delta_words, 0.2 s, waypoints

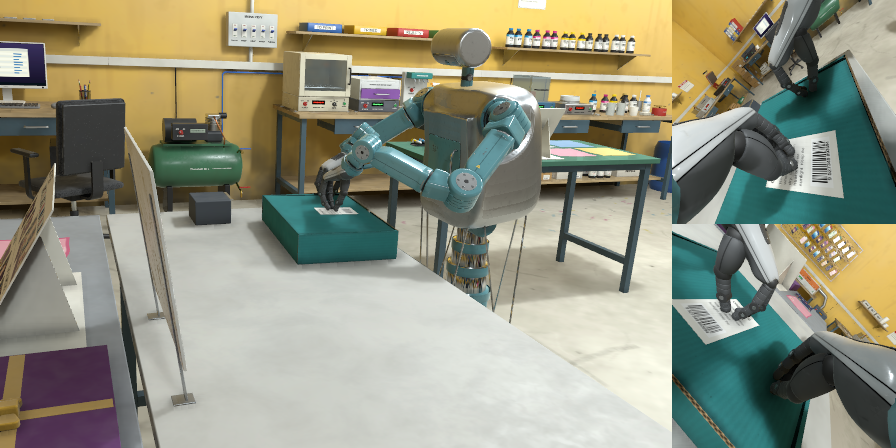R 0 474 2037, -13 99 -7, -87 -15 -48, 4, tips 15 37 125, 21 56 125, 4 56 125. L 16 474 1897, -6 100 4, 78 7 -63, 4, tips 15 -37 124, 21 -56 125, 4 -57 125. Base. Camera 568, 1 27 96, 100 -5 0

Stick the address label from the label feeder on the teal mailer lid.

R left 1 down 4 tipaway 0 open 1t501499500i500500500m500500500 L right 1 down 2 tipaway 0 open 3t502503501i500499500m500500500 B500500500
